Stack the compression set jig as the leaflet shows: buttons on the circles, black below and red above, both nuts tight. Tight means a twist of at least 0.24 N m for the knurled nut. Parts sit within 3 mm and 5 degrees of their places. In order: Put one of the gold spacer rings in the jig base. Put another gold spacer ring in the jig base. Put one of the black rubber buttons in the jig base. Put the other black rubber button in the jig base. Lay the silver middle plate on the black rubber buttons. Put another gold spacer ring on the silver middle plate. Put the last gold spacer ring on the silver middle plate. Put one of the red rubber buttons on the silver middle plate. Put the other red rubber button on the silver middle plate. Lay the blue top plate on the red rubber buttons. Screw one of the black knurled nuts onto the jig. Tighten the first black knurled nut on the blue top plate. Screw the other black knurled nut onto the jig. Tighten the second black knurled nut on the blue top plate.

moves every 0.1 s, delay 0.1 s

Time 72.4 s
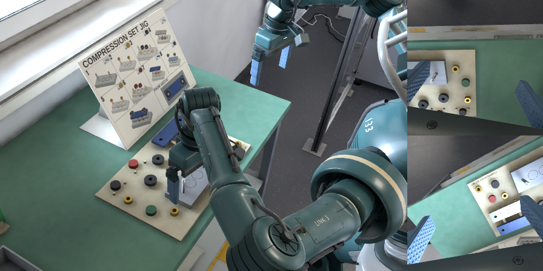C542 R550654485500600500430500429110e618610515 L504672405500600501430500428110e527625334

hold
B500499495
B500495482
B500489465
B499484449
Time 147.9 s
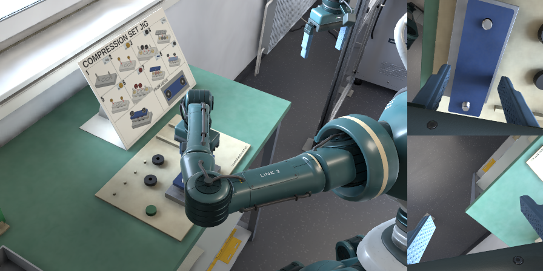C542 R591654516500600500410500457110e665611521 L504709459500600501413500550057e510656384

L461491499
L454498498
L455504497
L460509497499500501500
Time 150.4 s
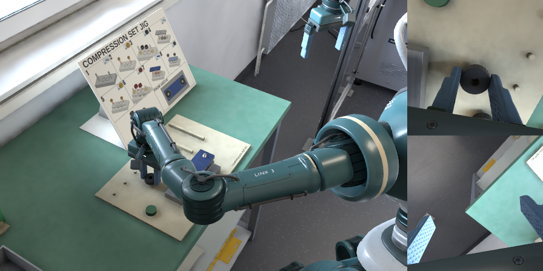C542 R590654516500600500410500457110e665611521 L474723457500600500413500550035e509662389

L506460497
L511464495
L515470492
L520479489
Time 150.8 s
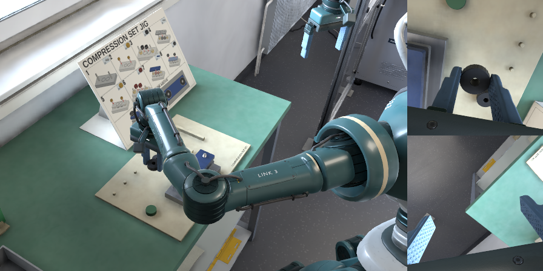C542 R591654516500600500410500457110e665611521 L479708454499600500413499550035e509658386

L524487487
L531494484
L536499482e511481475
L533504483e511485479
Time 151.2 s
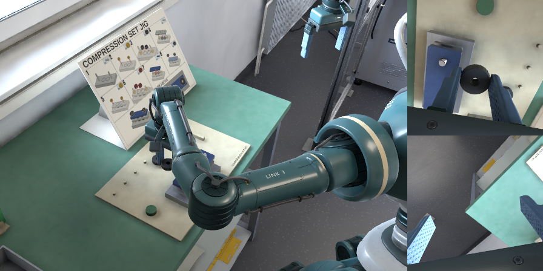C542 R590654516500600500410500457110e665611521 L489704449499600500413499550035e512652379

L525506487
L513506493
hold
hold
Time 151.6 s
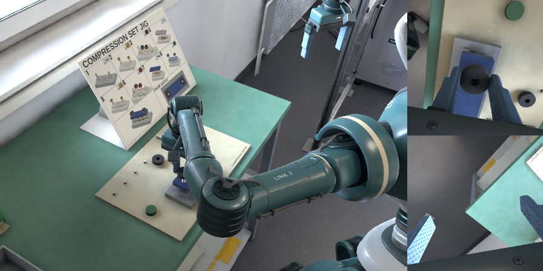C542 R591654516500600500410500457110e665610521 L498707445500600500413500550035e516647372

hold
L500500500500501500500
hold
hold
L500502500
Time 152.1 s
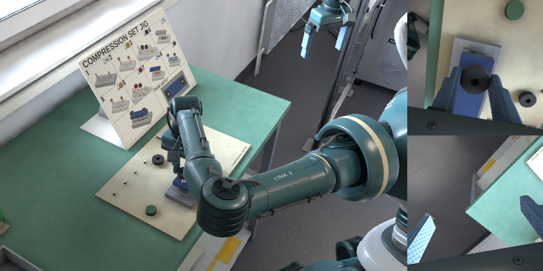C542 R591654516500600500410500457110e665610521 L498707445500600500414500550035e516647372

L500505500
L500507500
L500506500
L500505500
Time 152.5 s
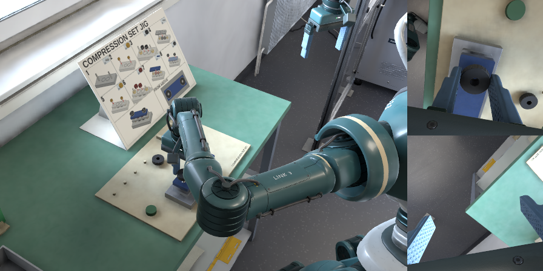C542 R591654516500600500410500457110e665610521 L498709445500600500414500550035e516647372

L500504500
hold
hold
hold
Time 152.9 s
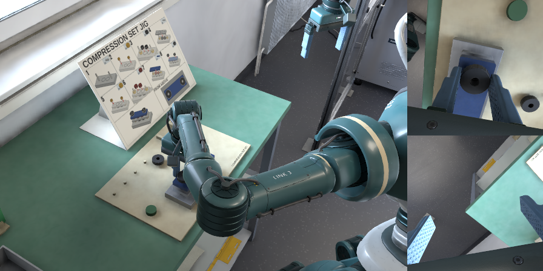C542 R591654516500600500410500457110e665610521 L498710445500600500414500550035e516647372

L500501500500520500500
L500501500500540500500
L500501500500550499500
L500501500500551499500
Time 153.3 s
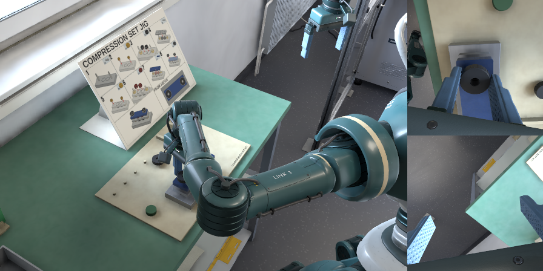C542 R591654516500600500410500457110e665610521 L498710445500600500444500583035e516647372

L500501500500551500500
L500501500500551500500
L500501500500551499500
L500501500500552499500
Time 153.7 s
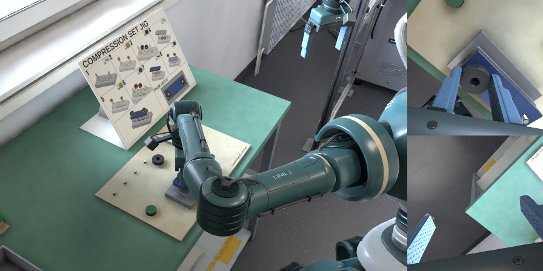C542 R591654516500600500410500457110e665610521 L498710445500600500514500599035e516647372

L500501500500551500500
L500501500500551500500
L500501500500551500500
L500501500500548499500
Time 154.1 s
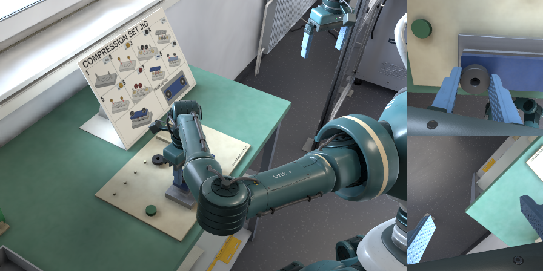C542 R591654516500600500410500457110e665610521 L498710445500600500577500564035e516647372

L500500500500531499500
L500500500500512500500
hold
hold
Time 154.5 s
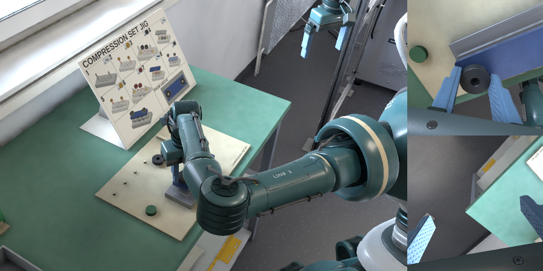C542 R591654516500600500410500457110e665610521 L498710445500600500591500540035e516647372

L500501500500500500511
L500501500500496500500
L500501500500477500500
L500500500500456500500e500503499
L500499500500445501500
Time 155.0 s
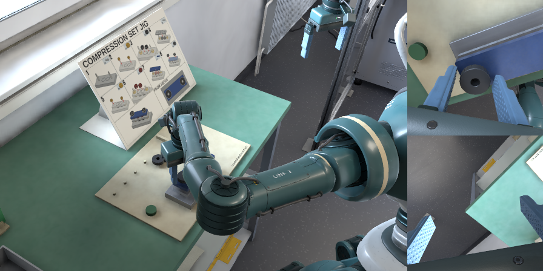C542 R591654516500600500410500457110e665611521 L498711445500600500581500559046e516647372

L500499500500443501500
L500500500500443500500
L500500500500443500500
L500500500500443500500
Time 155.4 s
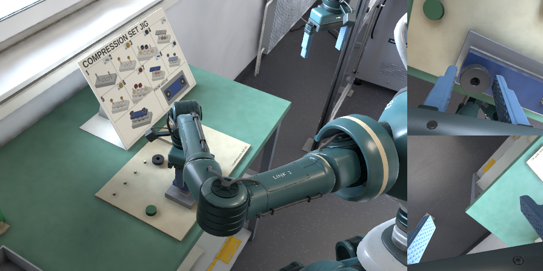C542 R591654516500600500410500457110e665611521 L498710445500600500512500599046e516647372

L500500500499443501500
L500500500499442501500
L500500500500442501500
L500500500500443500500
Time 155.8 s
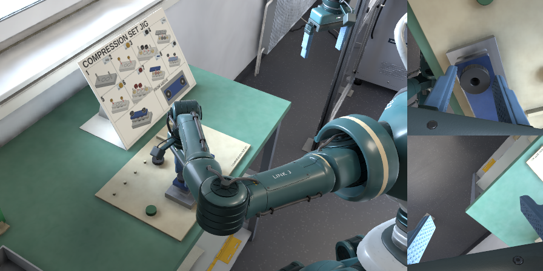C542 R591654516500600500410500457110e665611521 L498710445500600500435500576046e516647373

L500500500500443500500
L500500500500443500500e500503499
L500500500500443501500
L500500500500443501500
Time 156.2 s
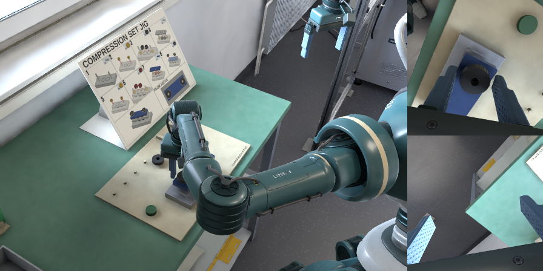C542 R591654516500600500410500457110e665611521 L498710445500600500400500505046e516647372

L500501500500443501500
L500500500500443500500
L500500500500443500500
L500500500500442500500
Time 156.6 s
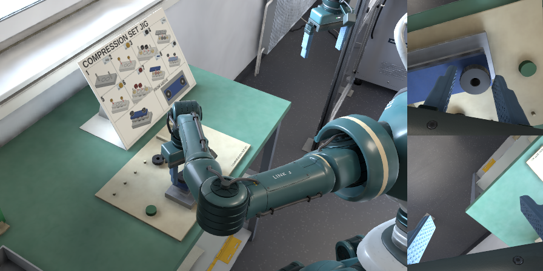C542 R591654516500600500410500457110e665611520 L498710445500600500428500430046e516647373

L500500500500443501500
L500500500500443501500
L500500500500442501500
L500500500500442500500
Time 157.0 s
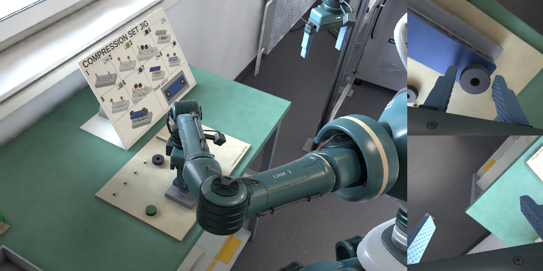C542 R591654516500600500410500457110e665611520 L498710445500600500503500400046e516647373

L500500500500443500500
L500500500500443501500e500502499
L500500500500443501500
L500500500500443501500
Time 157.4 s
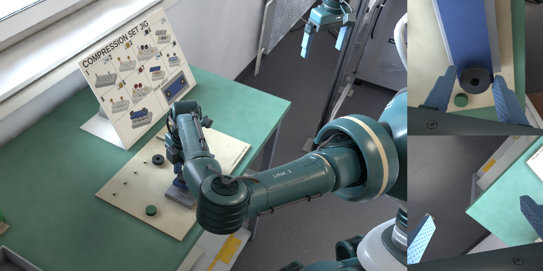C542 R591654516500600500410500457110e665611520 L498710445500600500575500434046e516647373

L500500500500446500500
L500500500500463500500
L500500500500483500479
hold
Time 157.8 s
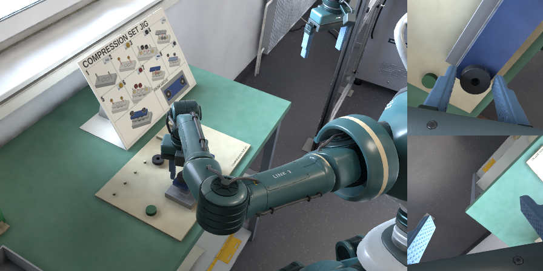C542 R591654516500600500410500457110e665611521 L498710445500600500600500491045e516647373

hold
hold
L500500500500523500500
L500500500500546500500
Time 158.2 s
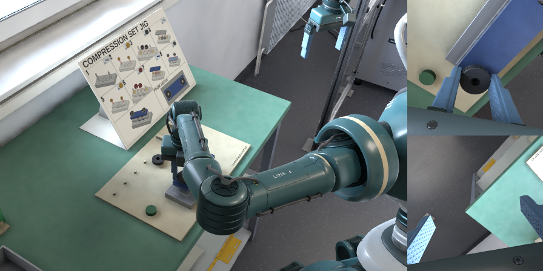C542 R591654516500600500410500457110e665611521 L498710445500600500600500491035e516647373

L500500500500557500500
L500500500500557499500
L500500500500558499500
L500500500500557499500
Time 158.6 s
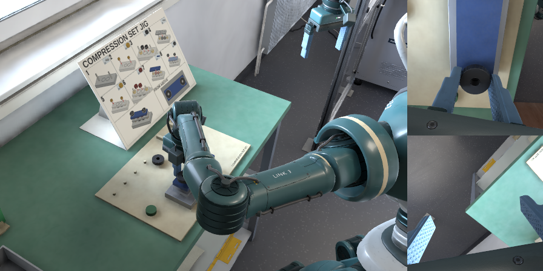C542 R591654516500600500410500457110e665611521 L498711445500600500562500422035e516646373

L500500500500558499500e500503499
L500500500500558499500
L500500500500557499500
L500500500500557499500
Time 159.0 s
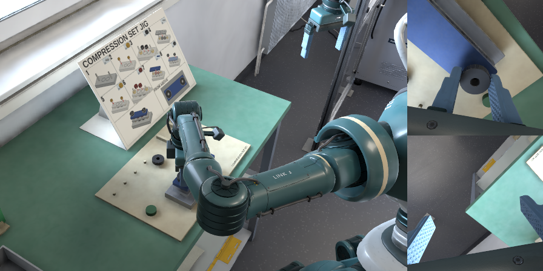C542 R591654516500600500410500457110e665611520 L498711445500600500484500401035e516647372

L500500500500557499500
L500500500500558500500
L500500500500558500500
L500500500500558499500
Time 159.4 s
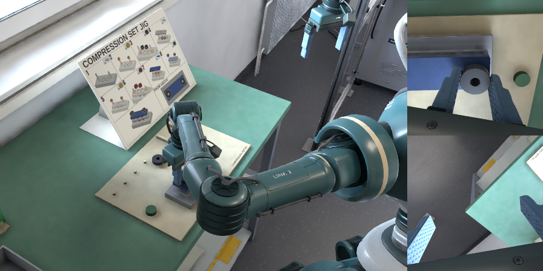C542 R591654516500600500410500457110e665611520 L498711445500600500417500444035e516647372

L500500500500558499500
L500500500500557499500
L500500500500557499500
L500500500500558499500
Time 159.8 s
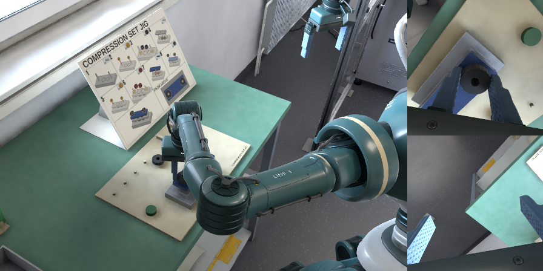C542 R591654516500600500410500457110e665611520 L498711445500600500403500524035e516647373

L500500500500558499500e499504501
L500500500500557499500
L500500500500557499500
L500500500500557500500
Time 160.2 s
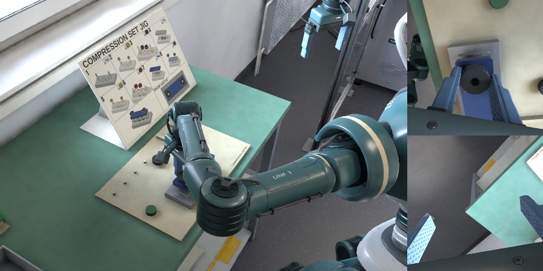C542 R591654516500600500410500457110e665610521 L498711445500600500451500587035e516647372

L500500500500558500500
L500500500499558500500
L500500500500558499500
L500500500500557499500
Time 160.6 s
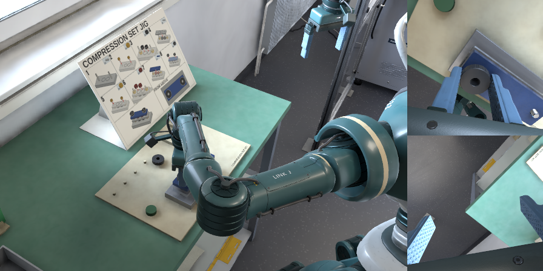C542 R591654516500600500410500457110e665610521 L498711445500600500532500595035e516647372

L500500500500558500500
L500500500500555500500
L500500500500535500500
hold
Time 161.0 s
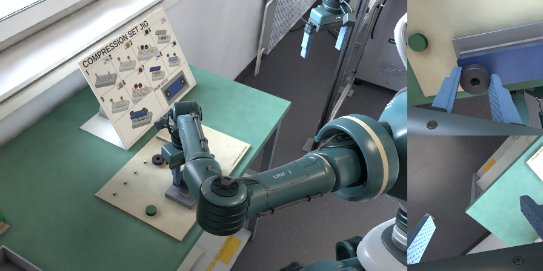C542 R591654516500600500410500457110e665610521 L498711445500600500589500545035e516647372

L500500500500502500500
hold
L500500500500500500511
hold
